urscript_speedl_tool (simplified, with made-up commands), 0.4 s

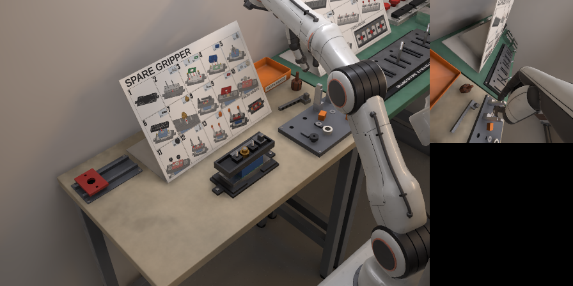R 254 795 1228, 18 94 -29, 83 1 56, 7, tips 21 46 177, 22 87 179, 9 62 105, -14 57 94, -30 55 85. Base. Camera 942, -3 67 74, 100 4 0

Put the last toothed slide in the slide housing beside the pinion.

speedl(in_tool([0.054, 0.001, 0.148, 0.01, -0.01, 0.00]), a=5)
rq_move(242)
set_thumb([0.000, 0.000, 0.000])
set_index([0.000, 0.000, 0.000])
set_middle([0.000, 0.000, 0.000])
set_ring([0.000, 0.000, 0.000])
set_little([0.000, 0.000, 0.000])
set_base([0.000, 0.000, 0.000])
